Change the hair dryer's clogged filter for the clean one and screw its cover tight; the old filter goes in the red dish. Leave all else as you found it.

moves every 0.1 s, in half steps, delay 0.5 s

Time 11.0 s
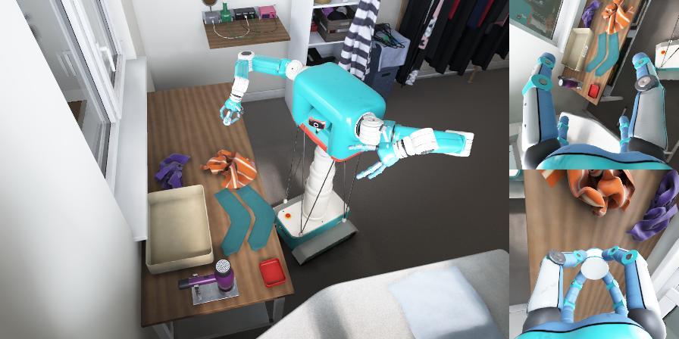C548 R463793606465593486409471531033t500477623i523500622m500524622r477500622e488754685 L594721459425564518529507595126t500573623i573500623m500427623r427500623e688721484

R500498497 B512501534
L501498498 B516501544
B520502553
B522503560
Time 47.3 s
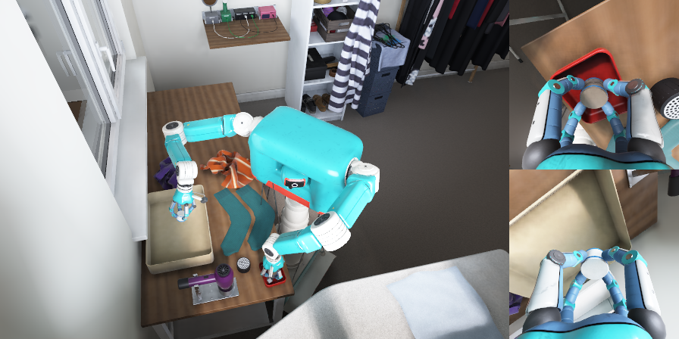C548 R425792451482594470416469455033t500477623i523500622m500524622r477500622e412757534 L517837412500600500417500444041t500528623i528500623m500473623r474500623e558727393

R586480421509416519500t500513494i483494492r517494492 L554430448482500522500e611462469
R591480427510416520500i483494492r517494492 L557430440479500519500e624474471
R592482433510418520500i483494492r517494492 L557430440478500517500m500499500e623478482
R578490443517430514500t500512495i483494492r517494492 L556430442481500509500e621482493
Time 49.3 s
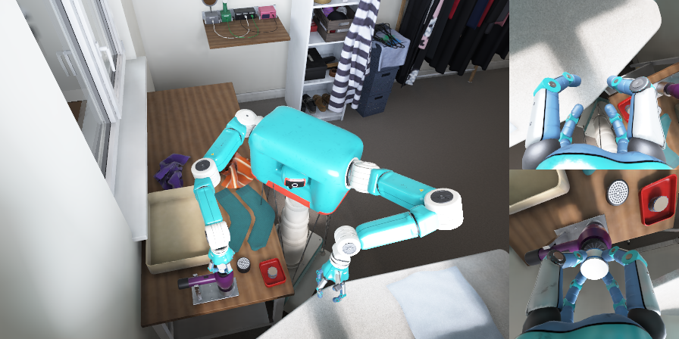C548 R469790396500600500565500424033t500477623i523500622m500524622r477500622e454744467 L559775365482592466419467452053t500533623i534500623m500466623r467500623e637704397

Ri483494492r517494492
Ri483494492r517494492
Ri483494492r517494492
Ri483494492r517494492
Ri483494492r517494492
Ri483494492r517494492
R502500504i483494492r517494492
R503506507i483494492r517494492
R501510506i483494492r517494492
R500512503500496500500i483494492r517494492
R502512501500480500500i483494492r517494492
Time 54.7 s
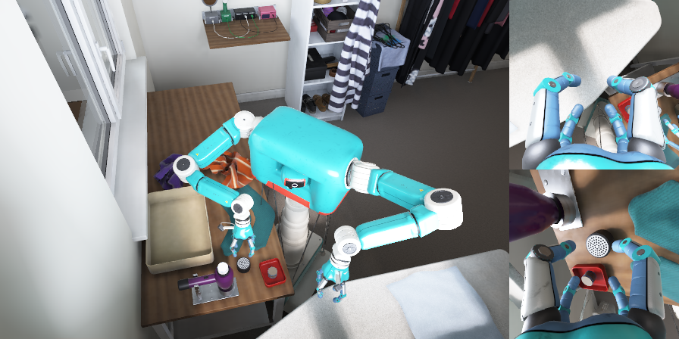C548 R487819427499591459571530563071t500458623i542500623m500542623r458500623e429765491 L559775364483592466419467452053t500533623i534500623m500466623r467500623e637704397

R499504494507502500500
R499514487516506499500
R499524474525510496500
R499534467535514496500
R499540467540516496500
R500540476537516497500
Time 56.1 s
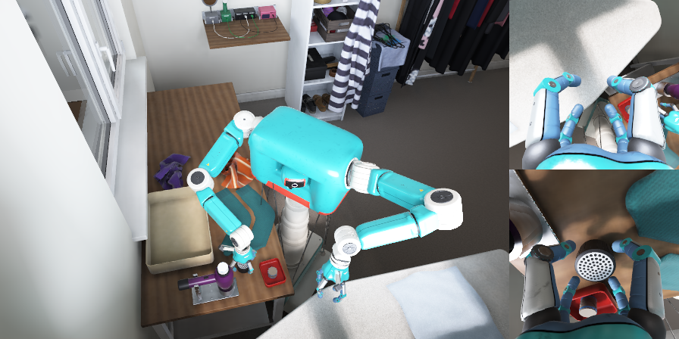C548 R487837420500600500582500558071t500458623i542500623m500542623r458500623e444770478 L559775364483592466419467452053t500533623i534500623m500466623r467500623e637704397

hold
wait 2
R502498501500498500500t500508500i491500500m500492500r508500500
R503498502500496500500t500512500i488500500m500488500r512500500
Rt500503499i495500499m500495499r505500499
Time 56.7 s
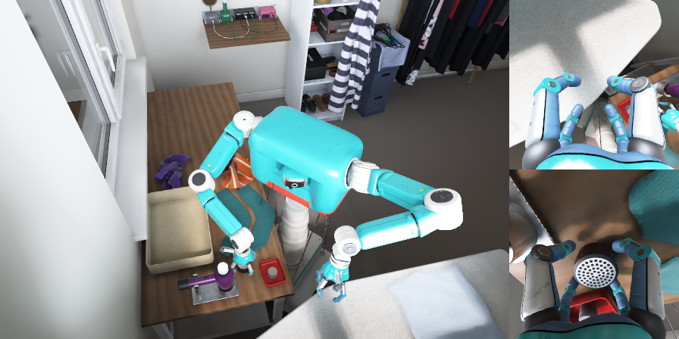C548 R486839420500600500582500558071t500458623i542500623m500542623r458500623e445771478 L559775364483592466419467452053t500533623i534500623m500466623r467500623e637704397

Rt500515496i478500493m500478494r522500493
Rt500508498i489500497m500490498r511500497
R500496503t500521493i471500488m500472489r529500488
R500488503t500531484i457500474m500458475r543500474
R499476502498498499500t500534481i454500469m500455470r546500470
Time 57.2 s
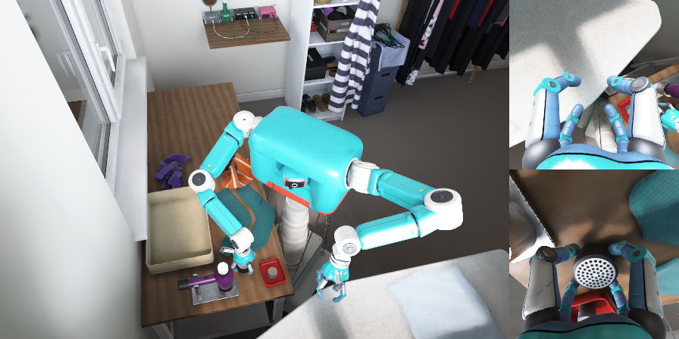C548 R487839421500600500581500559056t500466623i534500624m500535623r465500623e446771478 L559775364483592466419467452053t500533623i534500623m500466623r467500623e637704397

R497456500493492500500t500533482i455500470m500456471r545500471
R494436501484484501500t500532483i456500471m500456472r544500472
R487418501475474504500i456500472m500457473
R480406500470468508500t500531484i457500472r543500473
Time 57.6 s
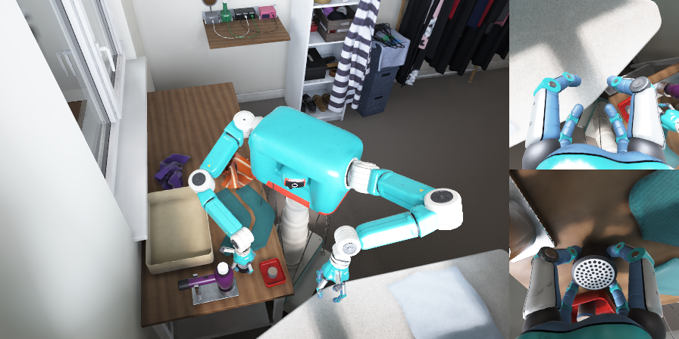C548 R487839421500600500581500559051t500468622i532500622m500532622r468500622e445771478 L559775364483592466419467452053t500533623i534500623m500466623r467500623e637704397

R473398500467464511500
R468394500469462512500
R465392497479464512500i457500473m500458474r543500474
R464394492492464514500
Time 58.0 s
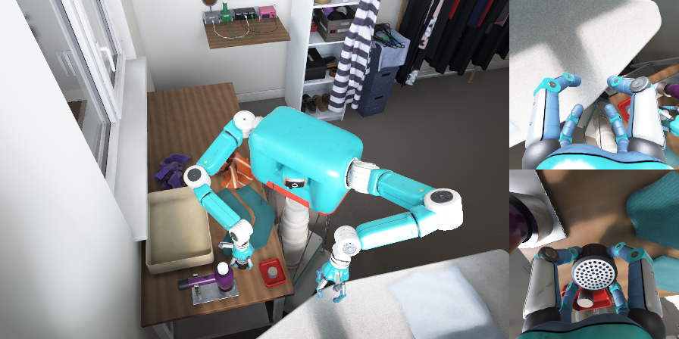C548 R486828420500600492575506566050t500469622i532500622m500532622r468500622e441767480 L559775364483592466419467452053t500533623i534500623m500466623r467500623e637704397

R469410475511464513500
R473426456525464510500
R478450438530466507500
R485472425529470504500
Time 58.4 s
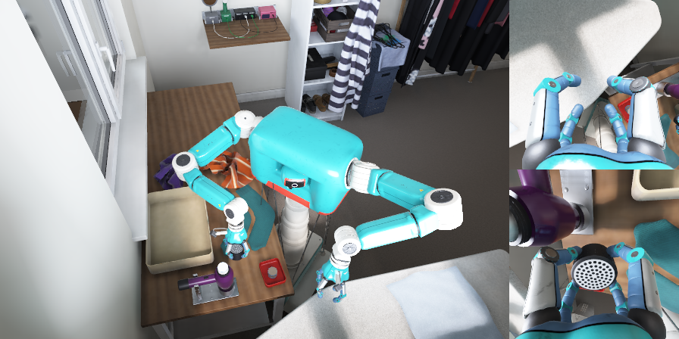C548 R479806420497595468554528580050t500469622i532500622m500532622r468500622e430755486 L559775365483592466419467452053t500533623i534500623m500466623r467500623e637704397

R488488427528472503500
R489498436524474500500
R492504453518480498500
R495508477510490500500
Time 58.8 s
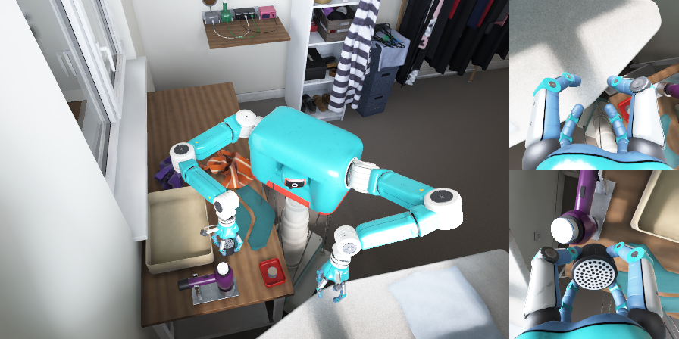C548 R472788413497597477528523593050t500469622i532500622m500532622r468500622e430741485 L559775365483592466419467452053t500533623i534500623m500466623r467500623e637704397

R496508495
Rt500530485i458501474r542501475
hold
hold
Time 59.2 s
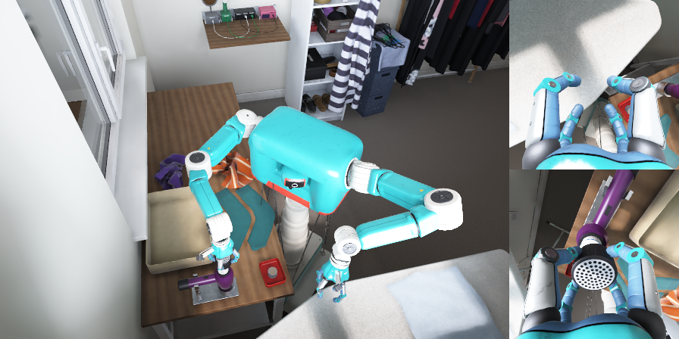C548 R470787398500600497508503600050t500469622i532500622m500532622r468500622e447738470 L559775364483592466419467452053t500533623i534500623m500466623r467500623e637704397

hold
hold
R500510500
R500524500
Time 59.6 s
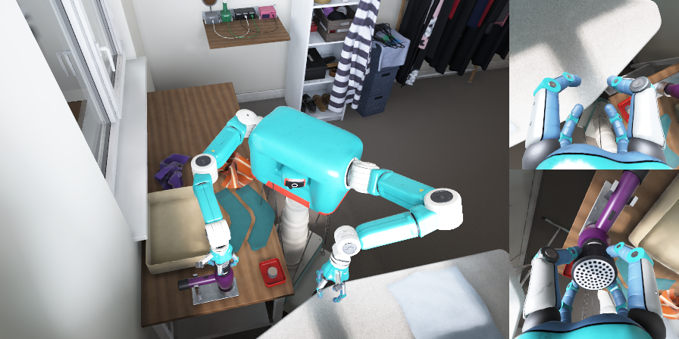C548 R470788397500600500505500600050t500469622i532500622m500532622r468500622e453739467 L559775365483592466419467452053t500533623i534500623m500466623r467500623e637704397

R500528503
R500522503i457501473r542501474
R502518501i457501473r542501474
R502516501i457501473r542501474
R502510501i457501473r542501474
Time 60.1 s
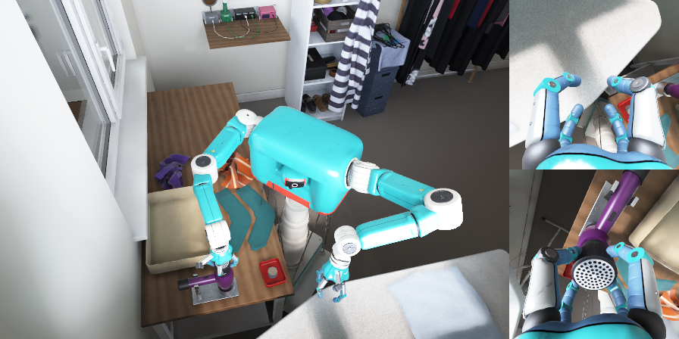C548 R470790397500600500505500600050t500469622i532500622m500532622r468500622e453739467 L559775365483592466419467452053t500533623i534500623m500466623r467500623e637704397

R502504501i457501473r542501474
R500504500500508500500t500531484i457501473r542501474
R500504500500520500500i457501473r542501474
R500504503500540500500i457501473r542501474e500498497
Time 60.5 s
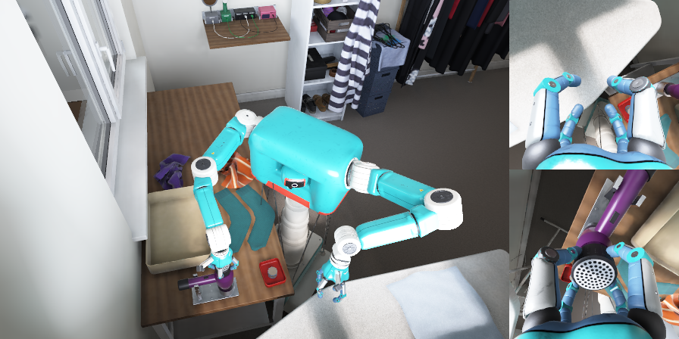C548 R470796397500600500505500600050t500469622i532500622m500532622r468500622e453743467 L559775365483592466419467452053t500533623i534500623m500466623r467500623e637704397

R500504503500560500500i457501473r542501474
R499504502500584500500i457501473r542501474
R500504503500604500500i457501473r542501474
R500504503500612500500i457502473r542502474
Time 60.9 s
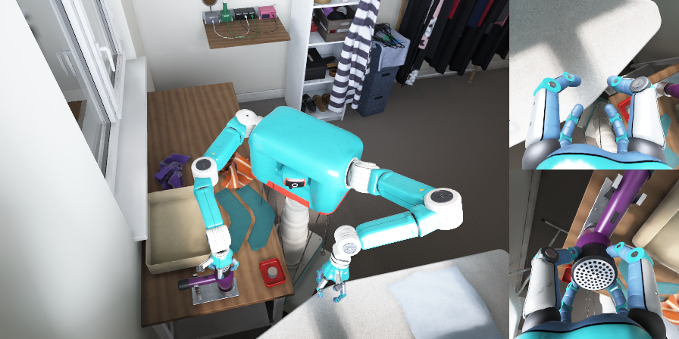C548 R470796397500600500512500599050t500469622i532500622m500532622r468500622e453743467 L559775365483592466419467452053t500533623i534500623m500466623r467500623e637704397

R502502501500614500500i457502473r542502474e502500497
R502502501500614500500i457502473r543502474
R502502501500614500500i457502473r542502474
R502502501500614500500i457502473r542502474
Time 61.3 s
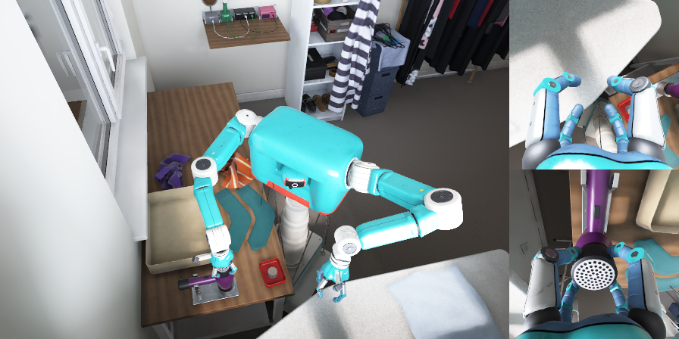C548 R470796397500600500557500582050t500469622i532500622m500532622r468500622e453743467 L559775365483592466419467452053t500533623i534500623m500466623r467500623e637704397

R502502501500614500500i457502473r542502474e501498498
R502500501500614500500i457502473r542502474
R502500501500612500500i457502473r542502474
R502502501500614500500i457502473r543502474
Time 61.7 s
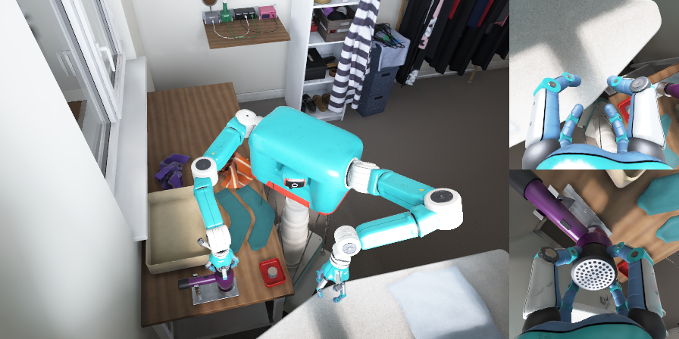C548 R470796397500600500599500513050t500469622i532500622m500532622r468500622e453743467 L559775365483592466419467452053t500533623i534500623m500466623r467500623e637704397

R502502501500614500500i457502473r543502474
R502500501500614500500i457502473r542502474e502500497
R502500501500614500500i457502473r542502474
R500502500499614502500i457502473r542502474
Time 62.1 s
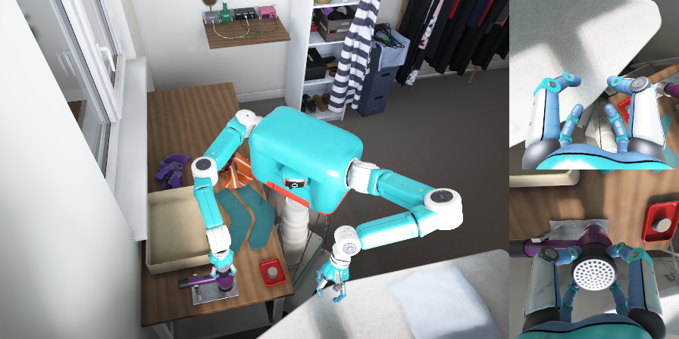C548 R470796397500600500576500435050t500469622i532500622m500532622r468500622e453743467 L559775365483592466419467452053t500533623i534500623m500466623r467500623e637704397

R500500500499614502500i457502474r542502474
R500500500500612500500i457502474r542502474e502502501
R500502500500612500500i457502473r543502474
R502502501500612500500i457502473r543502474
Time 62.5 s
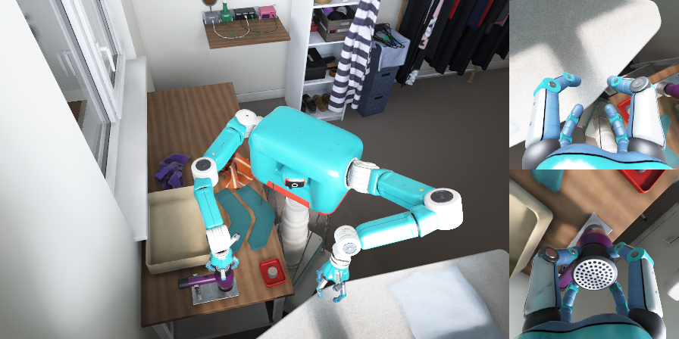C548 R470797397500600500502500400050t500469622i532500622m500532622r468500622e453744467 L559775364483592466419467452053t500533623i534500623m500466623r467500623e637704397

R502502501500612500500i457502473r542502474e500500500
R500500500499614502500i457502474r542502474
R500500500499612502500i457502474r542502474
R499502502500612500500i457502473r542502474
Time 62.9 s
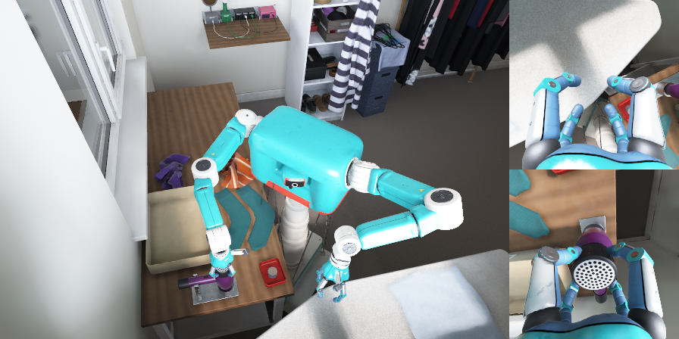C548 R470797397500600500426500432050t500469622i532500622m500532622r468500622e453744467 L559775364483592466419467452053t500533623i534500623m500466623r467500623e636704397

R499502502500608500500i457502473r542502474
R499500502500592500500i457502474r542502475e499500502
R499500502500572500500i457502473r542502474
R499500502499542502500i457502473r542502474
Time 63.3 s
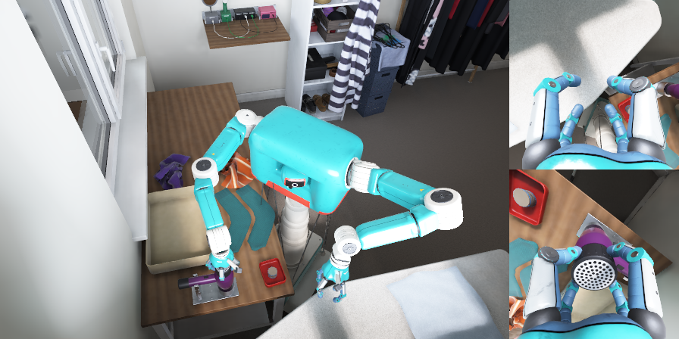C548 R470797396500600500400500510050t500469622i532500622m500532622r468500622e453744467 L559775365483592466419467452053t500533623i534500623m500466623r467500623e636704397

Ri457502474r543503474
Ri457503474r542503475
R500500500i457503474r542503475
Ri457503474r542503475
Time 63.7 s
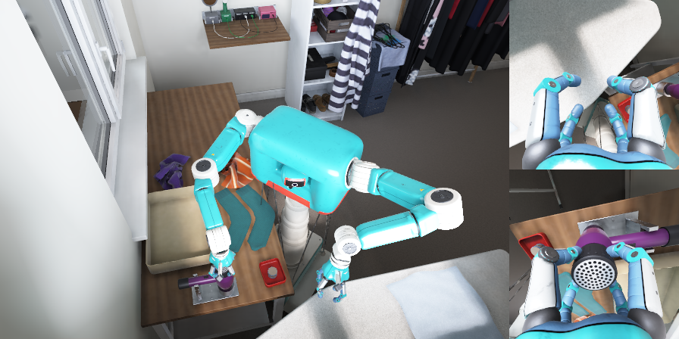C548 R470797397500600500437500577050t500469622i531500622m500532622r468500622e453744467 L559775364483592466419467452053t500533623i534500623m500466623r467500623e636703397

Ri457503474r542503475
Rt500524490i466502483m500466483r534502484
R499500502500496500500t500509498i487501497m500487497r513501497
R499500502500492500500t500499500i501500500m500501500r499500500
R500500500500484500500t500498500i502500500m500502500r498500500
R502500501500476500500t500497500i503500500m500503500r498500500
R502500501500456500500t500497500i503500500m500503500r497500500
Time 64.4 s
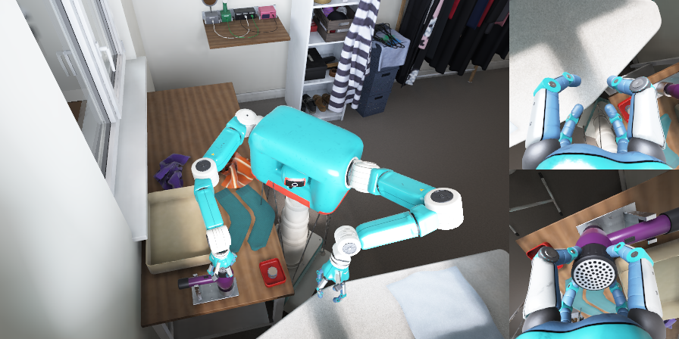C548 R470797397500600500442500582050t500469622i532500622m500532622r468500622e453745467 L559775365483592466419467452053t500533623i534500623m500466623r467500623e636703397

R502496501500436500500t500494500i506500500m500505500r494500500
R502494501500414500500r495500500
R502496501500398500500e500492500
R502496501500392500500
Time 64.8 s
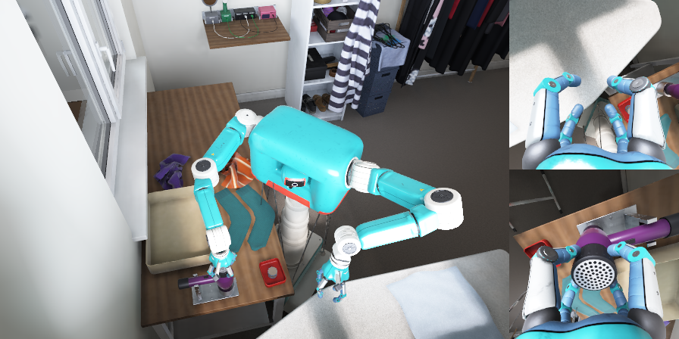C548 R470797397500600500434500575056t500466622i534500623m500535623r465500623e453745467 L559775364483592466419467452053t500533623i534500623m500466623r467500623e636703397

R499496502500392500500t500499501m500501501
R500498503500390500500
R502498501500390500500
R502496501500390500500
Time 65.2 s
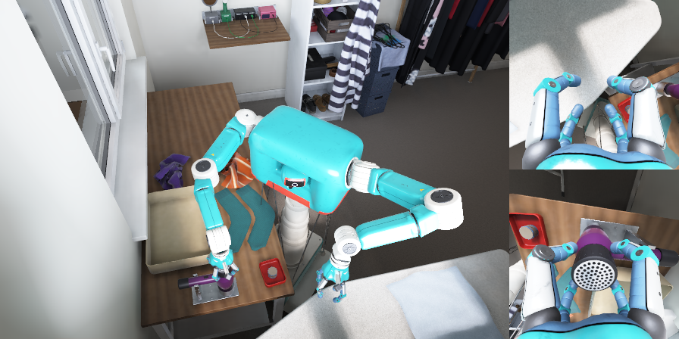C548 R470797397500600500406500533065t500460622i539500623m500539623r460500623e453745467 L559775364483592466419467452053t500533623i534500623m500466623r467500623e636703397

R502498501500390500500e500494500
R500498503500390500500
R502496501500392500500
R502496501500392500500
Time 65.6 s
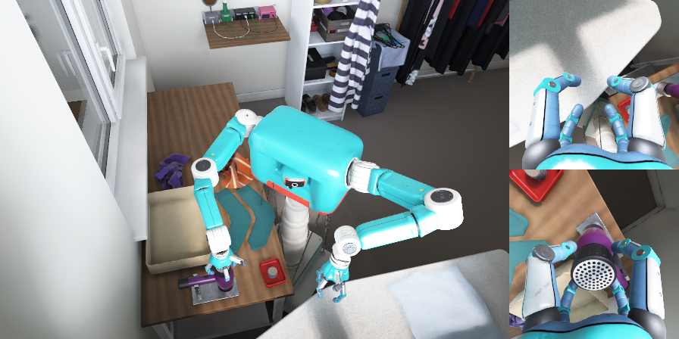C548 R470797397500600500411500454068t500459623i540500623m500541623r460500623e453744467 L559775364483592466419467452053t500533623i534500623m500466623r467500623e636704397

R502498501500390500500
R499498502500388500500
R502498501500388500500e501494498
R502496501500390500500
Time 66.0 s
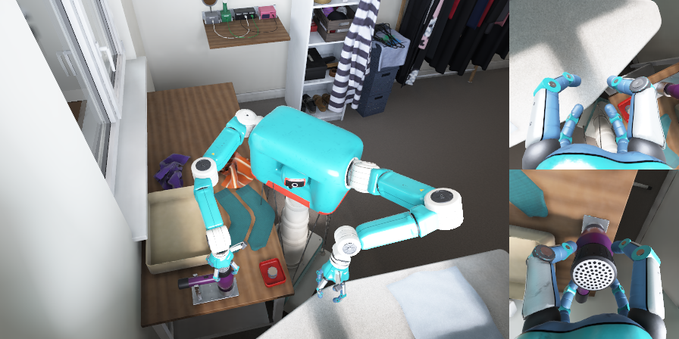C548 R470797397500600500473500404068t500459623i540500623m500541623r460500623e453744467 L559775364483592466419467452053t500533623i534500623m500466623r467500623e636704397

R502496501500390500500
R500496503500390500500
R500498503500390500500
R500498500500390500500
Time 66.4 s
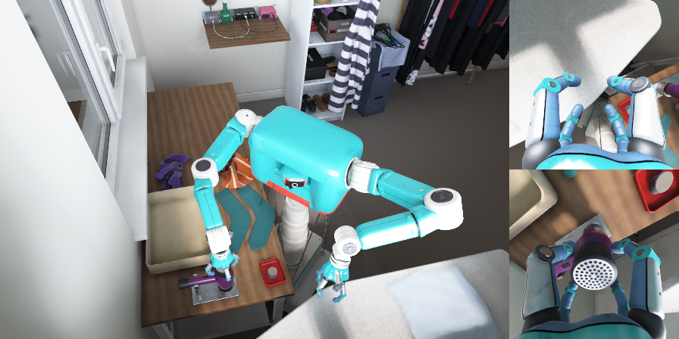C548 R470797397501600500553500415068t500459623i540500623m500541623r460500623e453744467 L559775364483592466419467452053t500533623i534500623m500466623r467500623e636704397

R502498501500394500500e502494497
R502496501499410502500
R500496500499430502500
R500496503500460500500
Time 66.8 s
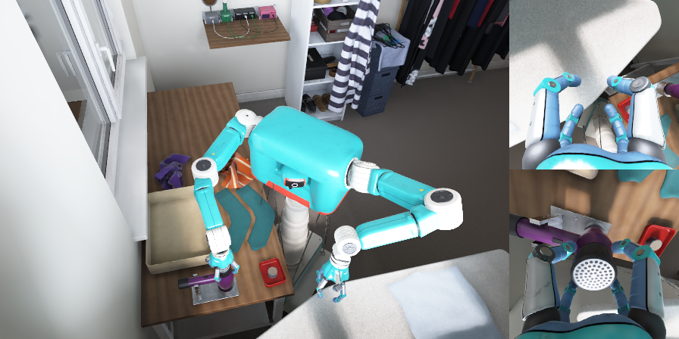C548 R470797397500600500598500481068t500459623i540500623m500541623r460500623e453744467 L559775364483592466419467452053t500533623i534500623m500466623r467500623e636704397

hold
R502498501500498500500
R502498501
Rt500505500i496500501m500495500r504500501
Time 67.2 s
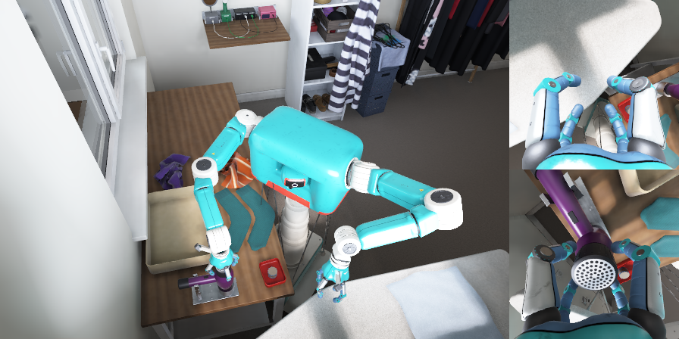C548 R470797396500600500583500555068t500459623i540500623m500541623r460500623e453743467 L559775365483592466419467452053t500533623i534500623m500466623r467500623e636704397

R499496502500502500500t500511500i490500501r510500501
R500496500500504500500t500505499i495500500m500495499r506500500
R502496501t500506500i494500500m500494500r505500500
Ri499500500m500495500r501500500
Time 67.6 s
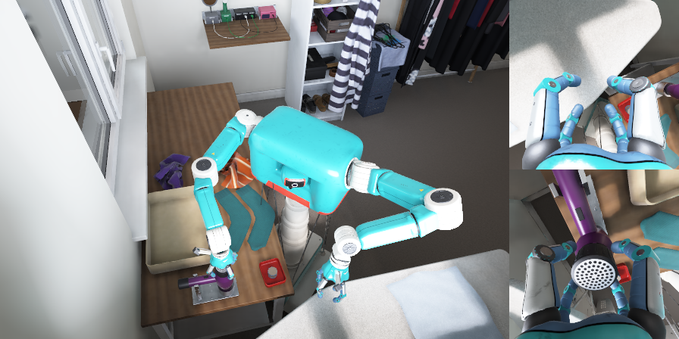C548 R470797397500600500580500560068t500459623i540500623m500541623r460500623e453743467 L559775365483592466419467452053t500533623i534500623m500466623r467500623e636704397

Rt500501500i498500500m500499500r502500500
R502498501500502500500t500513495i479500492m500480493r521500492
R502498501500512500500t500525489i463500482m500465483r537500482
R502498501500526500500t500529485i459500476m500460477r540500476
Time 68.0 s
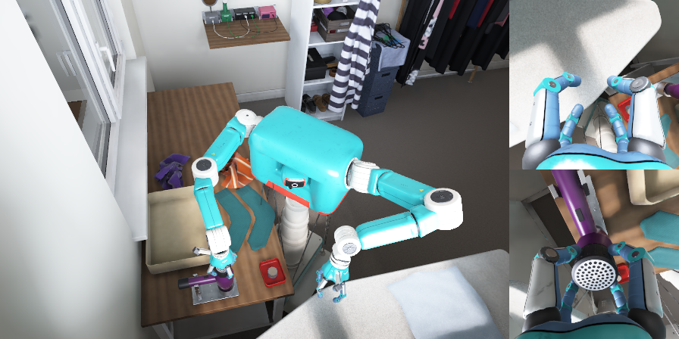C548 R470797396500600500581500559056t500466623i535500624m500536623r466500623e453743467 L559775364483592466419467452053t500533623i534500623m500466623r467500623e636704397

R502496501500546500500t500527487i461500478m500462480r538500479
R502496501500566500500i462500479m500463481r537500480
R502496501499586502500t500526488
R502496501499600502500i462500480e500496500
R500496503498604499500
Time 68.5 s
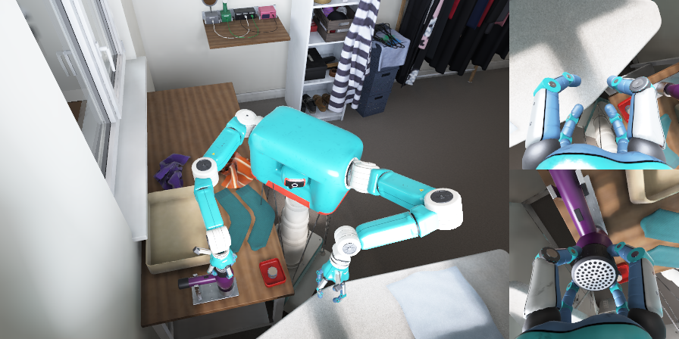C548 R470797397500600500583500556051t500469623i533500623m500533623r468500623e453743467 L559775364483592466419467452053t500533623i534500623m500466623r467500623e636704397

R500496503498606499500
R502496501500606500500
R502496501500604500500t500525488r536500481e502496497
R502496501499604502500
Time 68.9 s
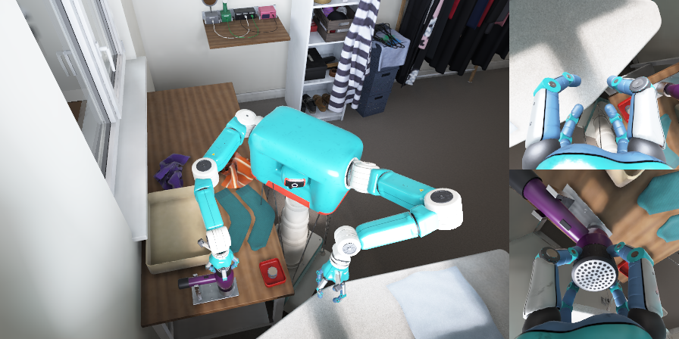C548 R470797396500600500599500512050t500469622i532500623m500533622r469500622e453744467 L559775364483592466419467452053t500533623i534500623m500466623r467500623e636704397

R502496501499606502500
R502496501500606500500
R502496501500606500500
R502496501499606502500t500526488r537500480
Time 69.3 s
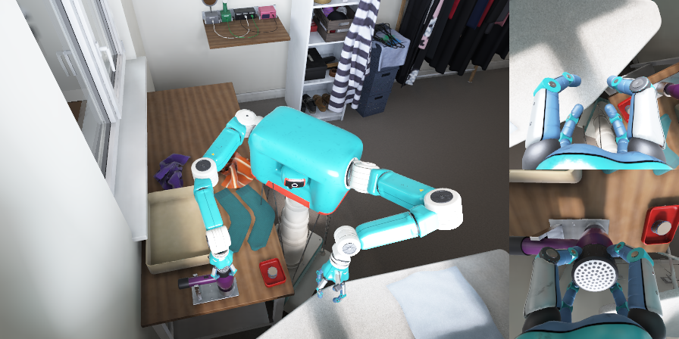C548 R470797397500600500579500438050t500469622i532500623m500533622r469500622e453744467 L559775364483592466419467452053t500533623i534500623m500466623r467500623e637704397

R500496503499604502500e497496500
R500496503497606500500
R499496502497606500500
R500496500500606500500
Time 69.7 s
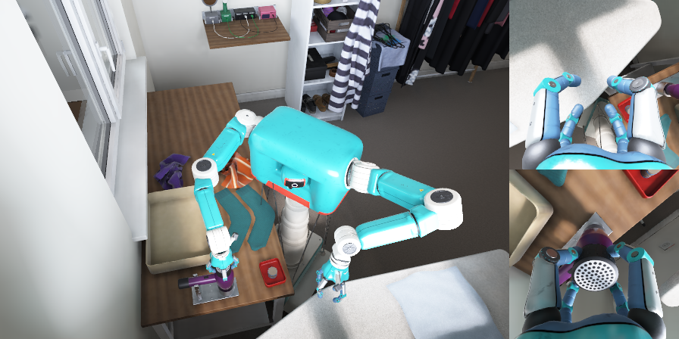C548 R470797397500600501512501401050t500469622i532500623m500533622r468500622e453744467 L559775364483592466419467452053t500533623i534500623m500466623r467500623e637704397

R500496500500604500500
R500496503499592502500e500496497
R500496503499578502500
R499496502500566500500
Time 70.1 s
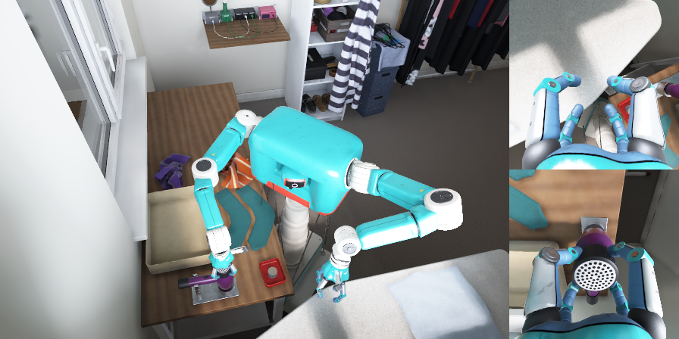C548 R470798397500600500438500421050t500469622i532500623m500533622r469500622e453744467 L559775364483592466419467452053t500533623i534500623m500466623r467500623e637704397

R499496502500558500500
R500496503499548502500
R500496503500540500500
R498496506500528500500
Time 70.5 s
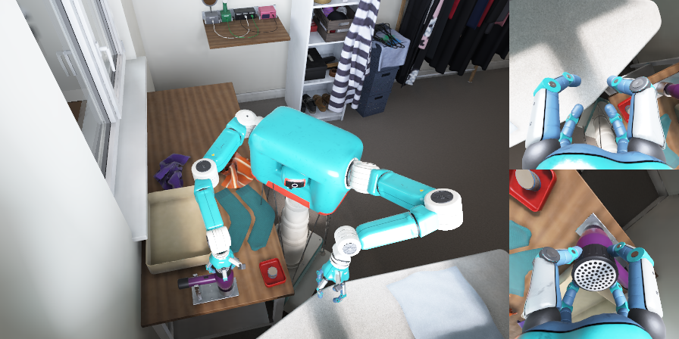C548 R470798397500600500401500484050t500469622i532500623m500533622r469500622e453745467 L559775364483592466419467452053t500533623i534500623m500466623r467500623e637704397

Rt500524488r533500483
Rt500522489i460500480m501463482r530500485
Rt500522490i461501481m501464483r529501486
Rt500521490i461501481m501465483r529501486
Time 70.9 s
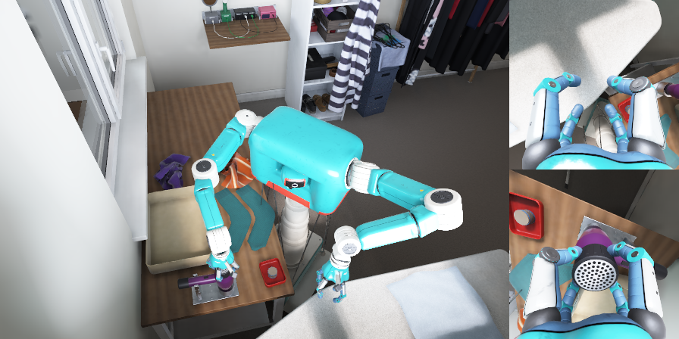C548 R470798396500600500403500524051t500469622i533500623m500533622r469500622e453745467 L559775364483592466419467452053t500533623i534500623m500466623r467500623e636704397

Ri461501481m502465483r528501486
Rt500521491i462501482m502465484r528501487
Ri461501481m502464482r528501486
Rt500516494i469501488m502471489r522501491
Rt500506498i489500498m501489498r508500498
R494496505502508501500t500499500i501500500m500501500r499500500
Rt500498500i501500500m500502500r498500500
R496496502500506500500t500498500i502500500m500503500r497500500
R497490500t500498500i502500500m500504500r496500500
R499480502t500488500i510500499m500512500r486500501
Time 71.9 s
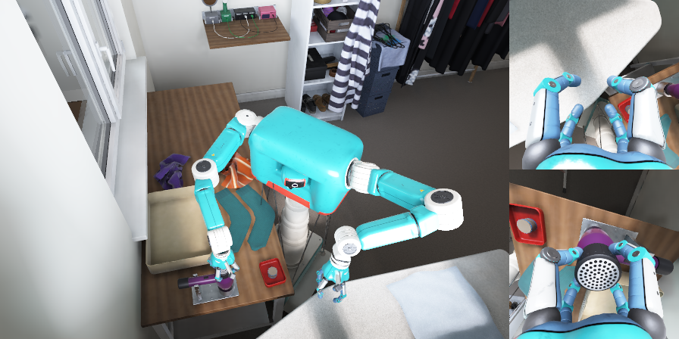C548 R471798396500600499405500532050t500471622i536500624m500534623r472500622e453745467 L559775364483592466419467452053t500533623i534500623m500466623r467500623e636704397

R500464507494498501500t500485500i508500499m500509500r486500501
R504452515490494500500t500489500i505500499e465474522
R506446533483490503500t500497500r494500500e440472539
R509444553475488504500e422476555
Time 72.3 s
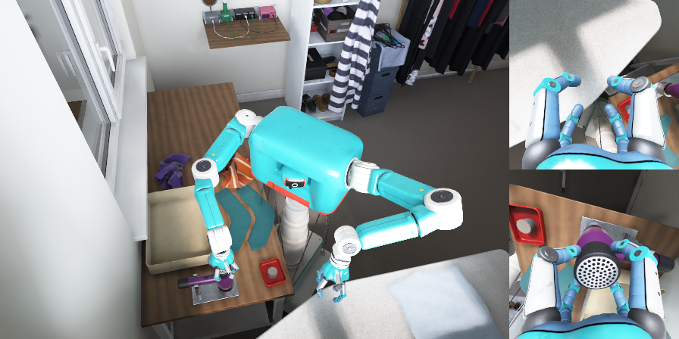C548 R470797397500600500406500535056t500466623i539500624m500536623r469500622e453745467 L559775365483592466419467452053t500533623i534500623m500466623r467500623e637704397

R512448573471486506500m500501500e415480567
R514448584471484506500 Le496496502
R517452586473484507500
R515454575473486507500
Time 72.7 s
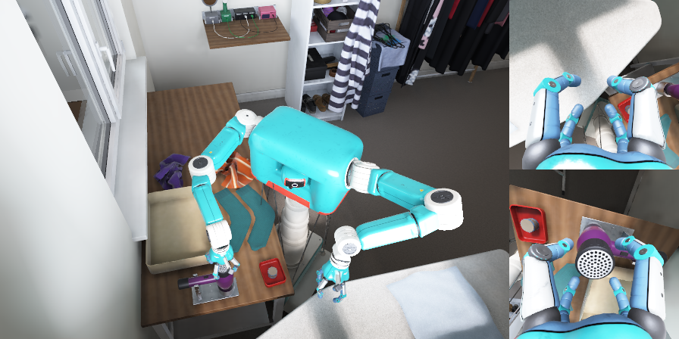C548 R470791398500600496406501533079t500453623i547500623m500545623r456500623e449741469 L559775364483592466419467452053t500533623i534500623m500466623r467500623e636703397

R511472557482488504500
R507478535490492503500
R503488517496498502500
R503494507
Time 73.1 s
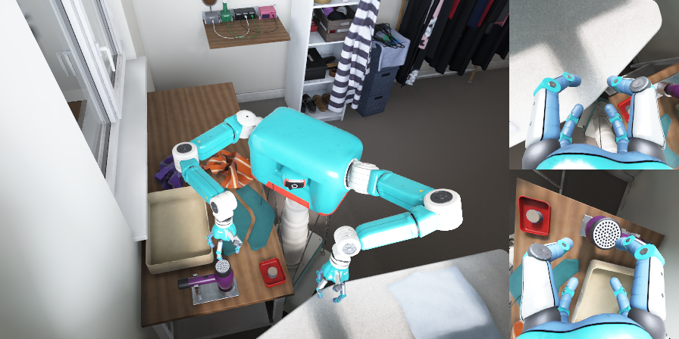C548 R472780411496597475403502523080t500453623i547500623m500546623r454500623e432736483 L559775364483592466419467452053t500533623i534500623m500466623r467500623e636704397

hold
hold
hold
hold
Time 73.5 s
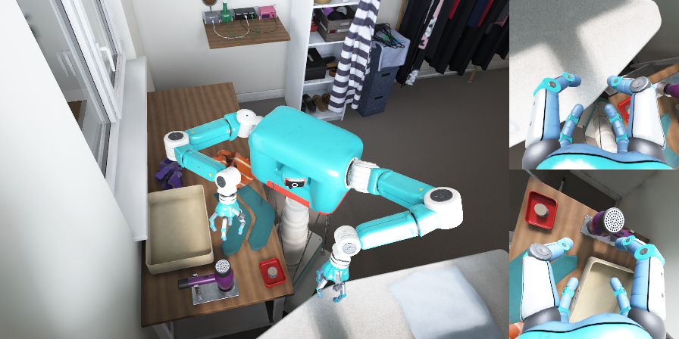C548 R474773423495592461401501515080t500453623i547500623m500546623r453500623e424733493 L559775365483592466419467452054t500533623i534500623m500466623r467500623e636703397

hold
hold
hold
hold
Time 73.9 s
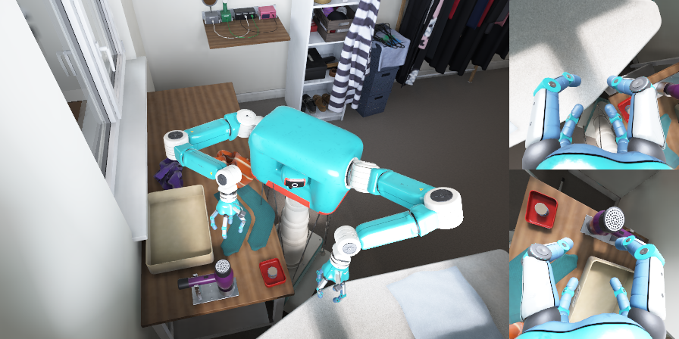C548 R474772424494591460401500515080t500453623i547500623m500546623r453500623e424732494 L559775365483592466419467452054t500533623i534500623m500466623r467500623e636703397

hold
hold
hold
hold
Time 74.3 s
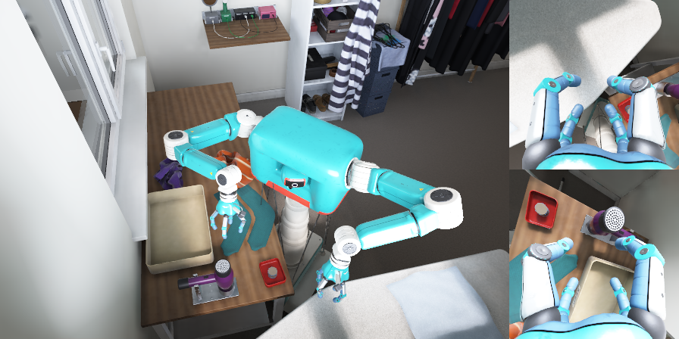C548 R474772424494592460401500515080t500453623i547500623m500546623r453500623e424732494 L559775365483592466419467452054t500533623i534500623m500466623r467500623e636703397

hold
hold
hold
hold
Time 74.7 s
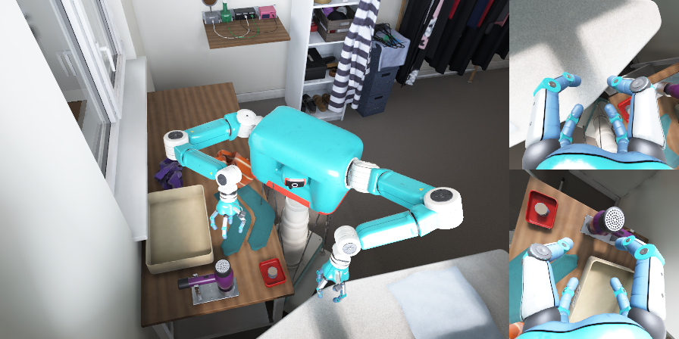C548 R474772424494592460401500515080t500453623i547500623m500546623r453500623e424732494 L559775364483592466419467452054t500533623i534500623m500466623r467500623e636703397

done
